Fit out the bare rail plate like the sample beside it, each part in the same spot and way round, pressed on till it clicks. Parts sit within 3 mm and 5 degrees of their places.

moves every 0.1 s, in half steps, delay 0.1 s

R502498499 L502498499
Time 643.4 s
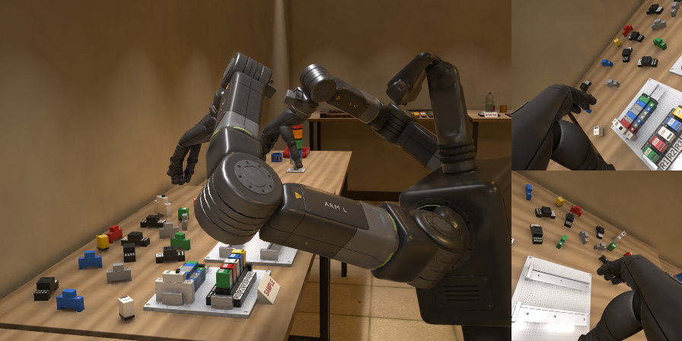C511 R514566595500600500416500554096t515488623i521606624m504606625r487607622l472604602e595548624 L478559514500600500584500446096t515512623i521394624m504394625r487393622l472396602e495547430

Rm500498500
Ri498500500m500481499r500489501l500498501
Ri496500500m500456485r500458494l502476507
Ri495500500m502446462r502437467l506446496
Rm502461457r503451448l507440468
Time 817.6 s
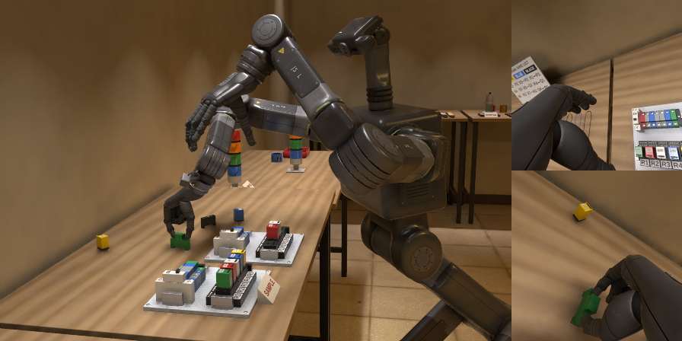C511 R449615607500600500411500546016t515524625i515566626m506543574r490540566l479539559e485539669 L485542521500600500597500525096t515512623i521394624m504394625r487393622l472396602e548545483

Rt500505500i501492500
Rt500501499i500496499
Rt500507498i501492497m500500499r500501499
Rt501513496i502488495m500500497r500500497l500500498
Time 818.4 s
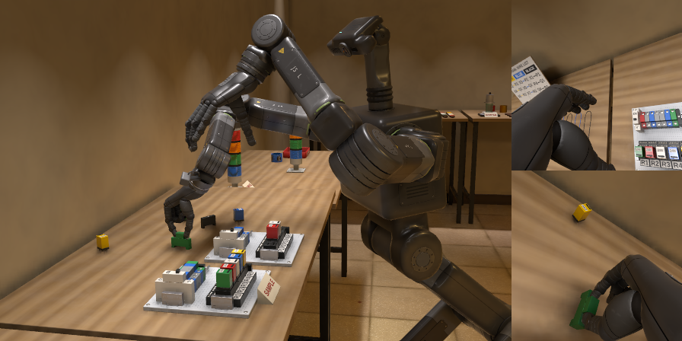C511 R449612607500600500411500546010t515527624i516561625m506544571r490540563l479539556e485537670 L484542521500600500597500525096t515512623i521394624m504394625r487393622l472396602e548545483

R526410505500492500500m500500497r500500497l500500498e519448521
R553404509500488500500m500500497r500501497l500500498e523446532
R580418514500486500500e526450539
R606442519498484501500t501515496m500500497r500501498l500501498e526460539
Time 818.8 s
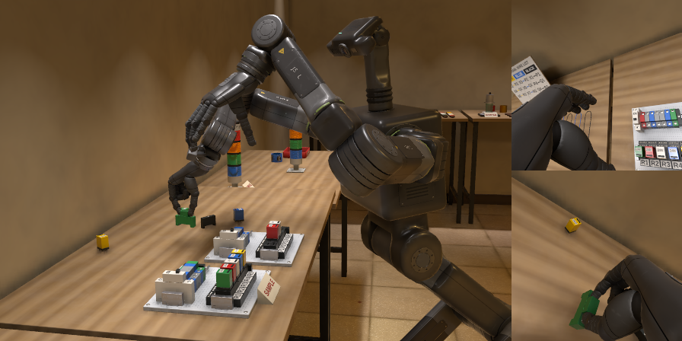C511 R456595608500600500408500540010t515527624i515560625m506544567r490540559l479540553e490526676 L484542521500600500597500525096t515512623i521394624m504394625r487393622l472396602e548544483

R622476521499482498500e519478533
R625500522499482498500m500500497r500501498e514486525
R618518521499484498500e506492510
R583552515501486497500m500501498r500501499l500501499
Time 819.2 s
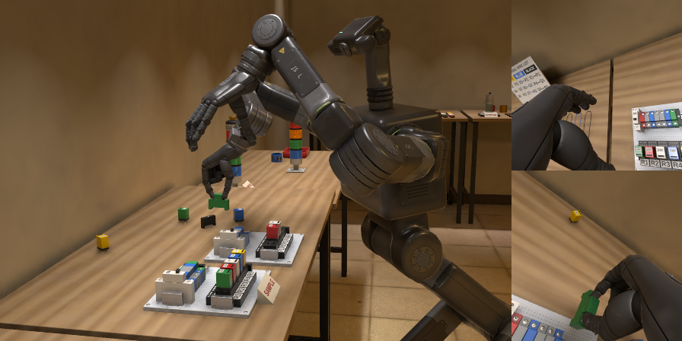C511 R480591612499600499404500528010t515527624i515560625m506544564r490541557l478541552e493522681 L485542521500600500597500525096t515512623i521394624m504394625r487393622l472396602e548545483

R546578508501488497500
R519580503
R507558502r499501499
R504528500500498500500
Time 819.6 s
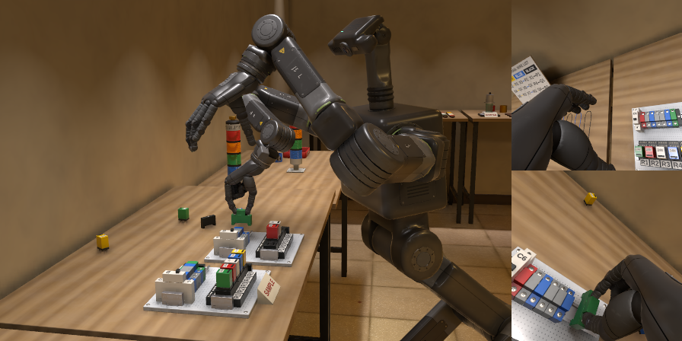C511 R489605614501600499402501522011t515527624i515560625m507545563r490542556l478542551e489530678 L484542521500600500597500525096t515512623i521394624m504394625r487393622l472396602e548545483

hold
hold
hold
R496506500
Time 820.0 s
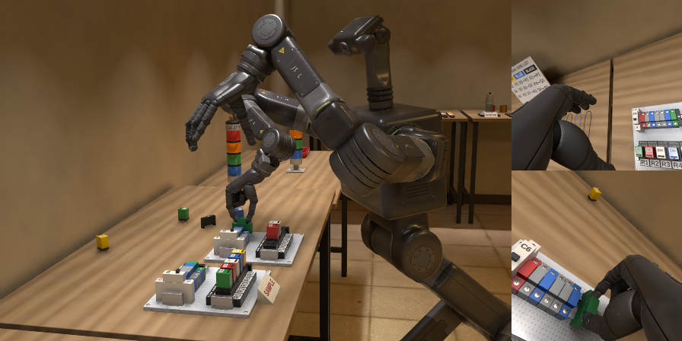C511 R490607614501600499402501521011t515527624i515560625m507545563r490543556l478542551e489531678 L485542521500600500597500525096t515512623i521394624m504394625r487393622l472396602e548545483

R491514495498500501500
R495516493
R498516494e496504489
R501520497
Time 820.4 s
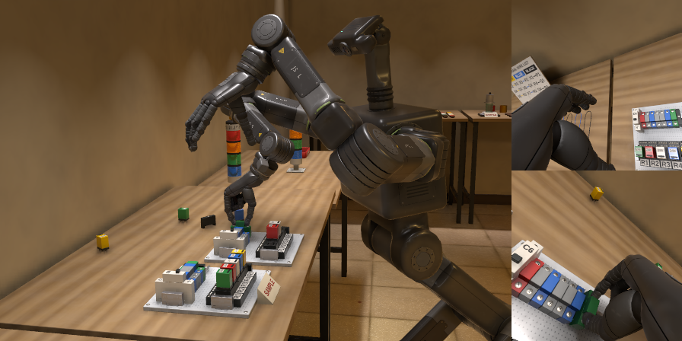C511 R488610612500600499402501521011t515527624i515560625m507545562r490543556l478542551e488533676 L484542521500600500597500525096t515512623i521394624m504394625r487393622l472396602e548545483

R502524499
R503524501
R503528503
R503528503
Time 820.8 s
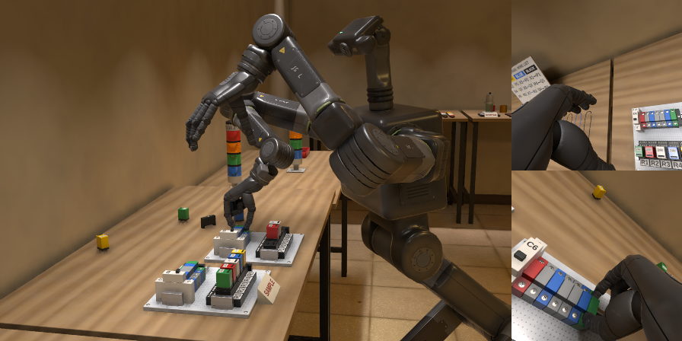C511 R488613612499600498402499521011t515527624i515560625m507545562r490543556l478542551e487534675 L485541521500600500597500525096t515512623i521394624m504394625r487393622l472396602e547545483

R503526503
R503510503
R503494501
R503490501
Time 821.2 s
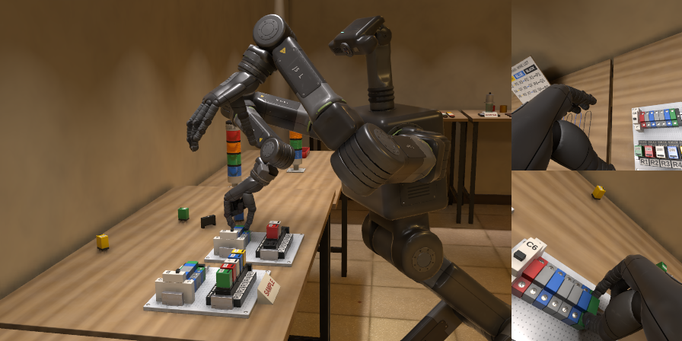C511 R488612612500600498402500521011t515527624i515561625m507545562r490543556l478542551e487534675 L485542521500600500597500525096t515512623i521394624m504394625r487393622l472396602e547545483

hold
hold
hold
R503494501t501511497i502488496
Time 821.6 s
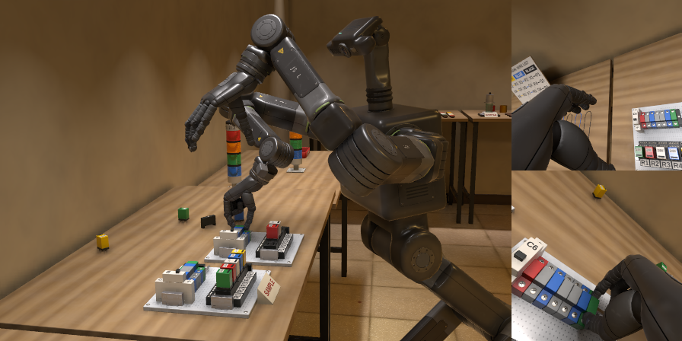C511 R488612612500600499402501521011t515527624i515561625m507545562r490543556l478542551e487534675 L484542521500600500597500525096t515512623i521394624m504394625r487393622l472396602e547545483

R503496501t500503499i500496499
Rt500499500i500501500
R503498501t500499500i500501500
R501496502t500498500i500501500
R501490502t500497500i500502500
R498474507t500495500i500507499m500500502r500499501l500499501
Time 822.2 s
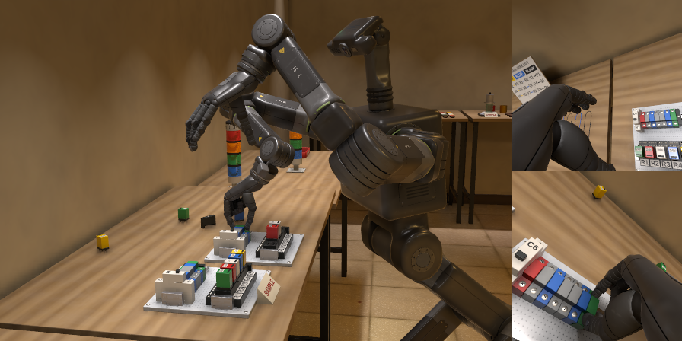C511 R488612612500600499402500521014t515525624i515564626m507545562r490543556l478542551e487534676 L485542521500600500597500525096t515512623i521394624m504394625r487393622l472396602e547545483

R493460516t500490500i500512499r501497503e517472526
R472460539500502500500t500488500i500514500m500499507r500499506l501498505
R452468564500504500500t500493500m500500506r500499504l501499504
R438482584500506500500m500500506r500500503l501498503
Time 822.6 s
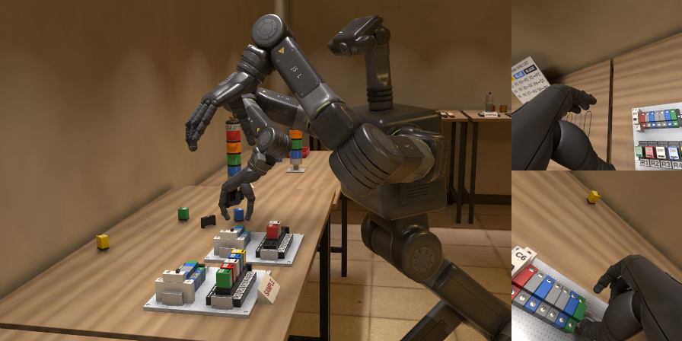C511 R484605617500600499402500522032t515514624i515577625m507544568r490540560l478540554e492530687 L485542521500600500597500525096t515512623i521394624m504394625r487393622l472396602e548545483

R433492593500508500500m500499505r500501504l500500504e548514600
R431498593501508502500r500501504
R432498591501508502500r500500502
R432498591503508501500m500500501r500499501
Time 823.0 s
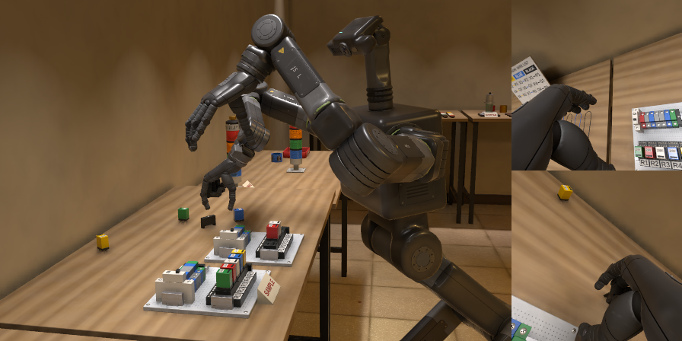C511 R470603636500600499404500527033t515513624i515580625m507543573r490541565l478539559e502534708 L484542521500600500597500525096t515512623i521394624m504394625r487393622l472396602e548545483

R434498590502508499500r500499501e545524560
R432502591500508500500e543520550
R432504591501508502500e538522541
R437510585501506502500e529524531
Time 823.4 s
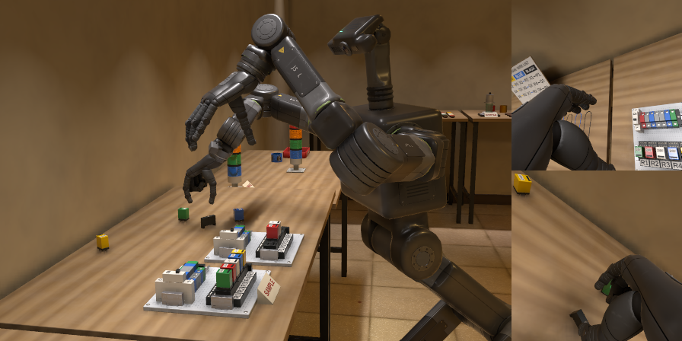C511 R455604654501600499405501532033t515513624i515580625m506543574r490540566l478540559e511539719 L485542521500600500597500525096t515512623i521394624m504394625r487393622l472396602e548545483

R442512576501506502500
R458518557
R474522538e506524510
R488514518e503520507
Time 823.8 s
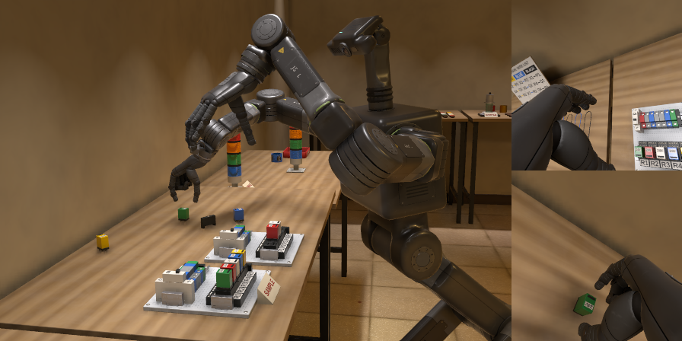C511 R444607669500600499406501535033t515513624i515580625m506543574r490540566l478540559e514544723 L484542521500600500597500525096t515512623i521394624m504394625r487393622l472396602e548545483

hold
hold
hold
hold
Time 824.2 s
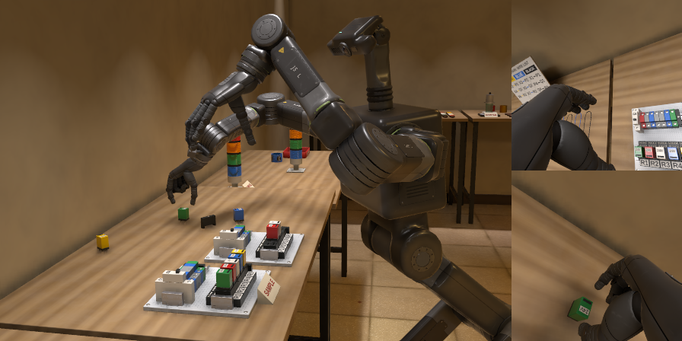C511 R443609670500600500406500535033t515513624i515580625m506543574r490540566l478540559e515545723 L484542521500600500597500525096t515512623i521394624m504394625r487393622l472396602e548545483

hold
R503496497
R502496495
hold
hold
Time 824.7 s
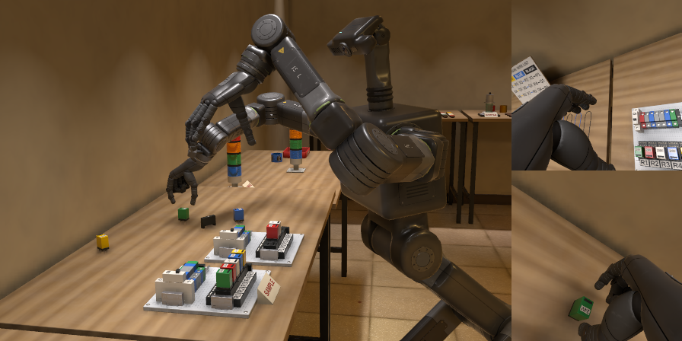C511 R443609669500600500406500535033t515513624i515580625m506543574r490540566l478540559e514545723 L484542521500600500597500525096t515512623i521394624m504394625r487393622l472396602e548545483

hold
R503516501500496500500t500505500i500495500
R503534501500494500500
R504544500500494500500t500505500i500495500
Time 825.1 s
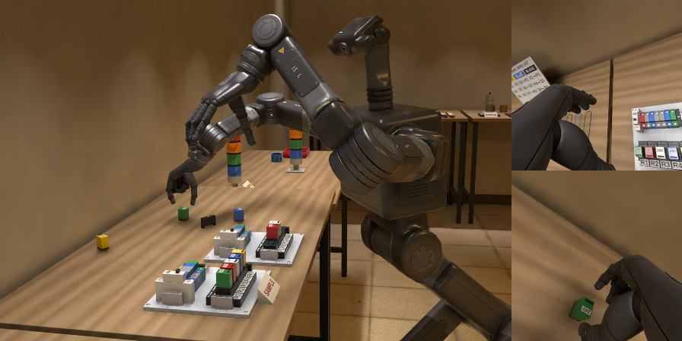C511 R443611670500600500406500534030t515515624i515577626m506543574r490540566l478540559e514546723 L485542521500600500597500525096t515512623i521394624m504394625r487393622l472396602e548545483

R502540499500494500500t500504500i500495500
R503524501t500504500i500495500
R502506499t500504500i500495500
Rt500504500i500495500
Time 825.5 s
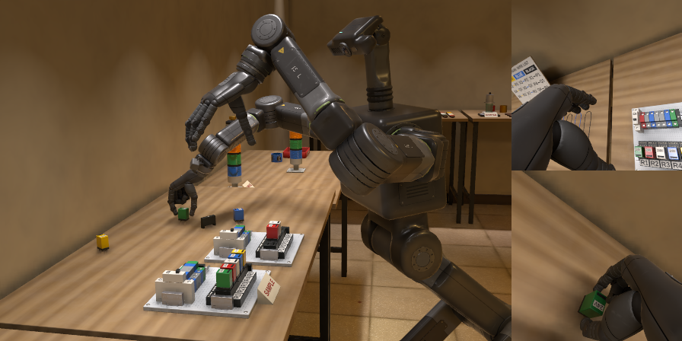C511 R443618670500600500405500531022t515520624i515571626m507543574r490540566l478540559e514548723 L484542521500600500597500525096t515512623i521394624m504394625r487393622l472396602e548545483

Rt500504500i500494500
Rt500504500i500494500
Rt500504500i500494500
Rt500501500i500498499
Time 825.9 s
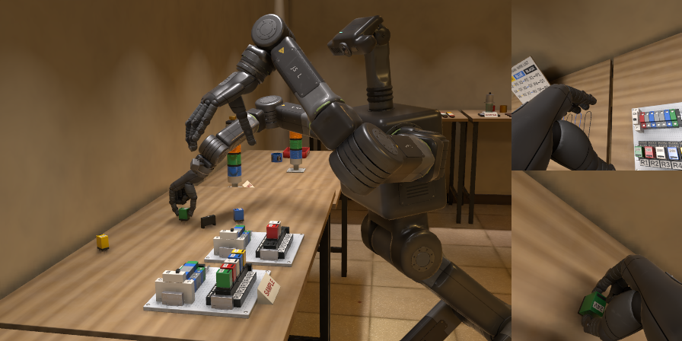C511 R443618670500600500405500531015t515524624i515565626m507543574r490540566l478540559e514548723 L484542521500600500597500525096t515512623i521394624m504394625r487393622l472396602e548545483

Rt501506499i501493498m500500499r500500499
R502494499t501512497i502489496m500500497r500500497l501500498
R502478499t501515496i502486496
R504456499m500500497r500500497l501501497
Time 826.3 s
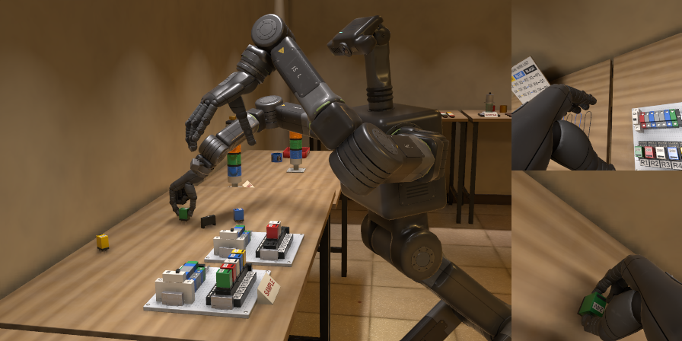C511 R443618670500600500405500531013t515525624i516563625m507543572r490540564l479540558e514548723 L484542521500600500597500525096t515512623i521394624m504394625r487393622l472396602e548545483

R509430490500490500500i502486496m500500497r500500497
R517412478500476500500m500500497r500500497l500500498e521478511
R529412463500456500500m500500497r500500497l500500498e528482517
R537422453500440500500e527490515
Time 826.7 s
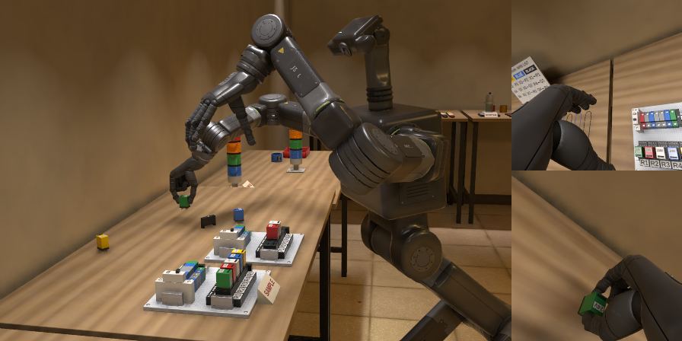C511 R445603667500600500402500520013t515526624i516564625m507544569r490540560l479540555e518544726 L484541521500600500597500525096t515512623i521394624m504394625r487393622l472396602e548545483

R543440445500432500500m500500497r500501497l500501498e526496516
R545450439500430500500
R548460436500430500500m500500497l500501498
R551468433500430500500
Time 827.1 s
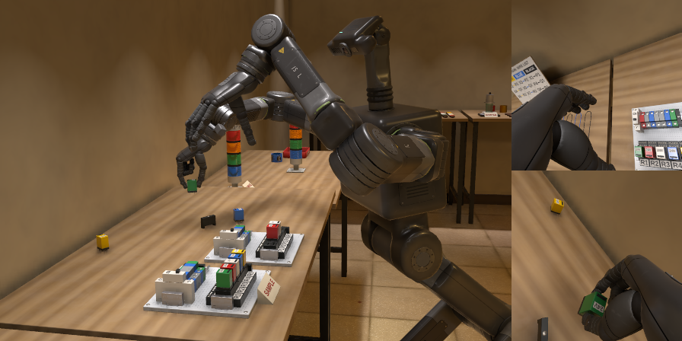C511 R454591655500600500404500472013t515526624i516564625m507544565r490541557l478541553e522543728 L484542521500600500597500525096t515512623i521394624m504394625r487393622l472396602e547545483

R550474431498430501500m500501498r500501499
R551480428498430501500
R552486430499430498500e482484486
R554490429499430498500r499502499l500500499
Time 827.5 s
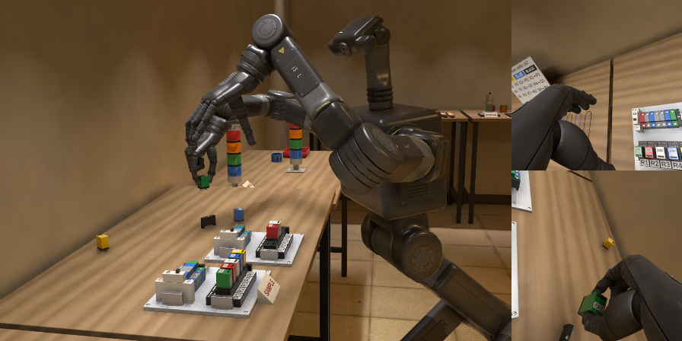C511 R464586641500600500430500429013t515526624i516564625m507545563r490541556l478542552e519542726 L484542521500600500597500525096t515512623i521394624m504394625r487393622l472396602e547545483

R554492429500430500500
R554494429500432500500
R554496429500430500500
R553498428499430498500e448486449
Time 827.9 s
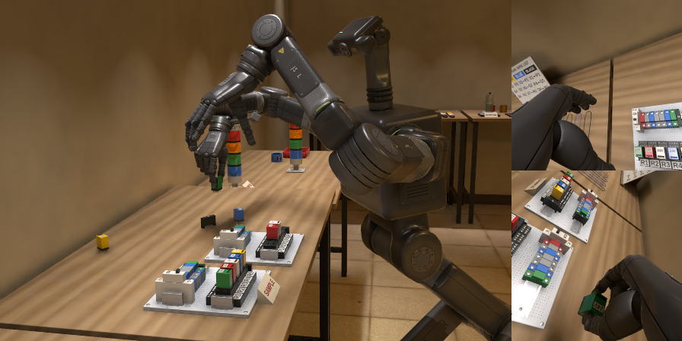C511 R475585626500600500472500404013t515526624i516564625m507545563r490543556l478542551e511539719 L484542521500600500597500525096t515512623i521394624m504394625r487393622l472396602e547545483

R551500428499430498500e447488446
R554498429500430500500e442494435
R554498429500430500500e442498428
R554498429498432501500e445496419
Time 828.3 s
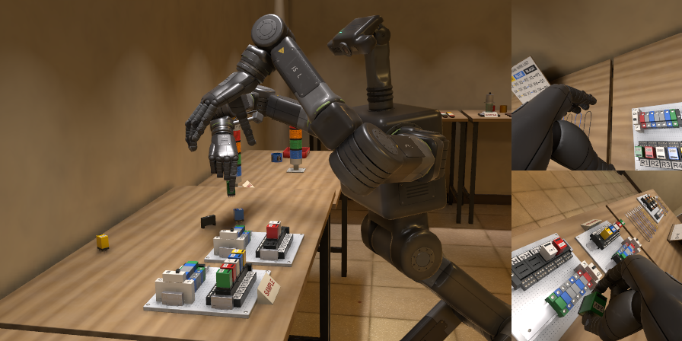C511 R486585611500600501523501403013t515526624i516564625m507545563r490543556l478542551e500537705 L484542521500600500597500525096t515512623i521394624m504394625r487393622l472396602e548544483

R554500429498430501500
R552498430500430500500
R552496430500432500500
R554500429500432500500e460506387
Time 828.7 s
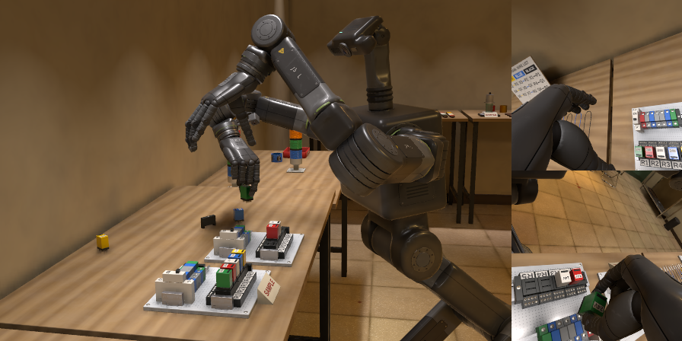C511 R497585596500600501567501426013t515526624i516564625m507545563r490543556l478542551e489538685 L484542521500600500597500525096t515512623i521394624m504394625r487393622l472396602e548545483

R553506432500432500500e469508381
R549520438500434500500e476518385
R536550454497446499500e484532410
R522576474499460498500
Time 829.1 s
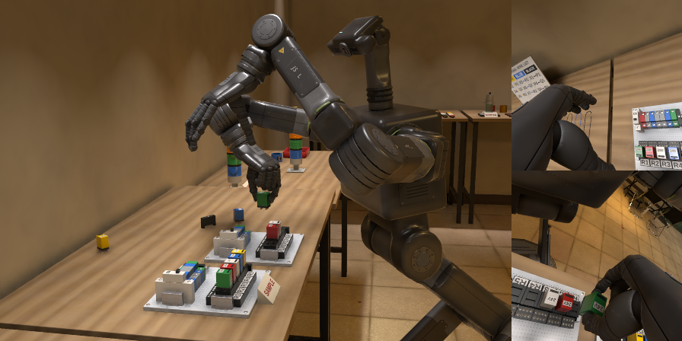C511 R508588582500600500594500466013t515526624i516564625m507545563r490543556l478542551e484541662 L485542521500600500597500525096t515512623i521394624m504394625r487393622l472396602e548545483

R510576492500478500500
R504556500
R501526504
hold
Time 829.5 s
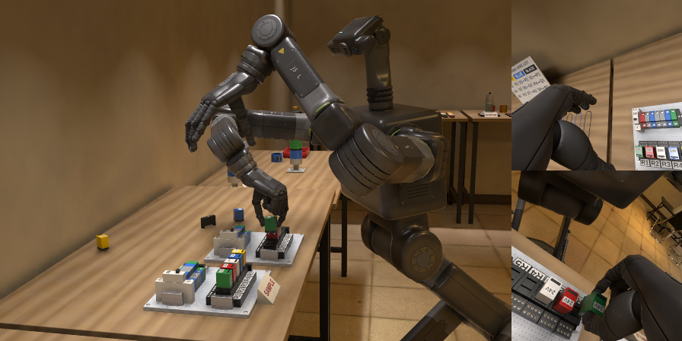C511 R509603580500600500598500479013t515526624i516564625m507545563r490543556l478542551e483549658 L484542521500600500597500525096t515512623i521394624m504394625r487393622l472396602e547545483

R501498502
Rt502514497
hold
hold
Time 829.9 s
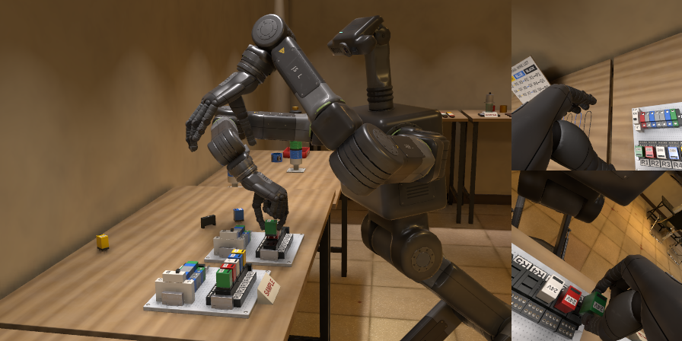C511 R509603580500600500598500478013t515526624i516564625m507545563r490543556l478542551e483549658 L485542521500600500597500525096t515512623i521394624m504394625r487393622l472396602e548545483

R502498506
R500498506
hold
hold
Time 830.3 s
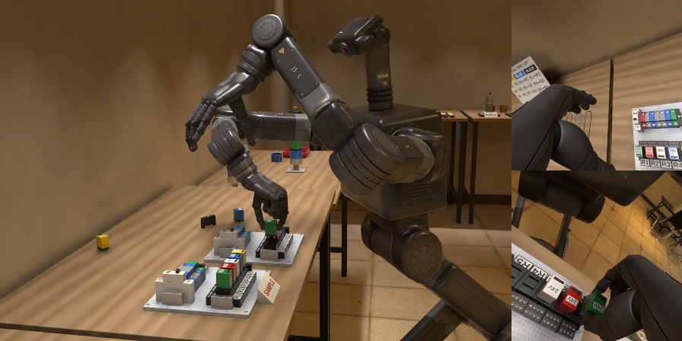C511 R509603580500600500598500478013t516526624i516564625m507545563r490543556l478542551e483549658 L485542521500600500597500525096t515512623i521394624m504394625r487393622l472396602e548545483

hold
R501508504498498501500
R500518504e500504500
R497520503
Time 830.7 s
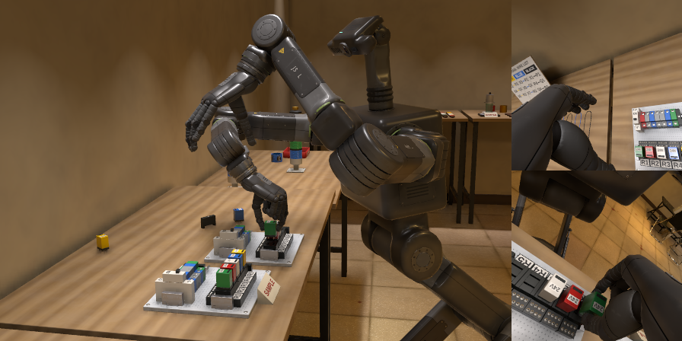C511 R509605581500600500598500479013t516526624i516564625m507545563r490543556l478542551e483549659 L485542521500600500597500525096t515512623i521394624m504394625r487393622l472396602e548545483

R498516501
R501512502
R503508503
R501504504
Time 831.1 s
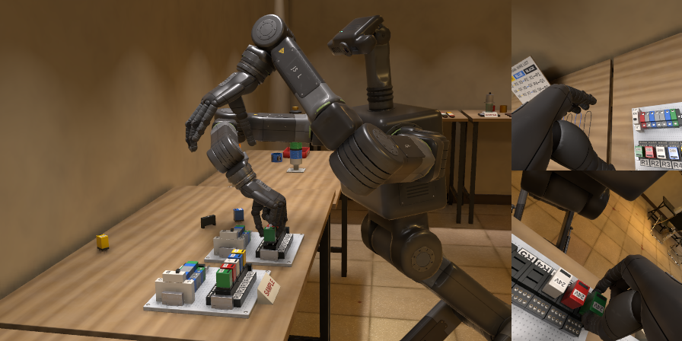C511 R509608581500600499598500479013t516526624i516564625m507545563r490543556l478542551e483551658 L485542521500600500597500525096t515512623i521394624m504394625r487393622l472396602e548545483

hold
R501498502
hold
Rt501511498i501489497
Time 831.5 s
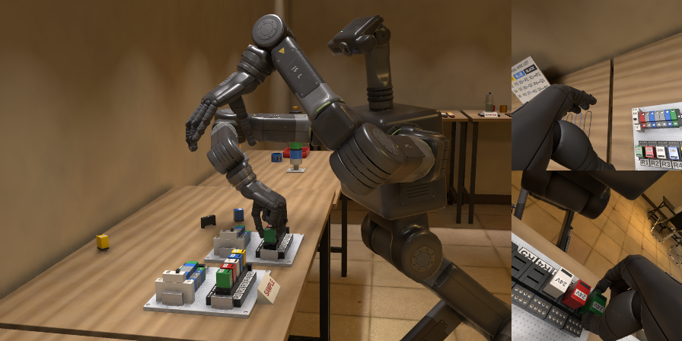C511 R509608581500600499598500479013t516526624i516564625m507545563r490543556l478542551e483551658 L485542521500600500597500525096t515512623i521394624m504394625r487393622l472396602e548545483

Rt500504499i500496499
Rt500499500i500501500
Rt500499500
Rt500498500i500502500
Rt500498500i500502500
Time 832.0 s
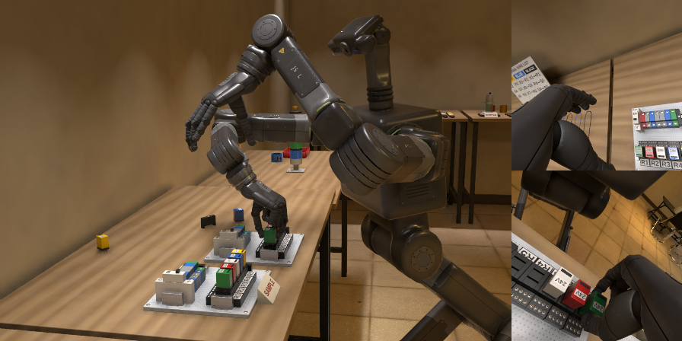C511 R509608581500600500598500479016t515524624i515566626m507545563r490543556l478542551e483551658 L485542521500600500597500525096t515512623i521394624m504394625r487393622l472396602e548545483

Rt500495500i500507500m500500502r500499501l500499501
Rt500490500i500512500m500499506r500499502
Rt500490500i500512500r500498506l501498505
Rt500494500m499500506r500499504l501499504
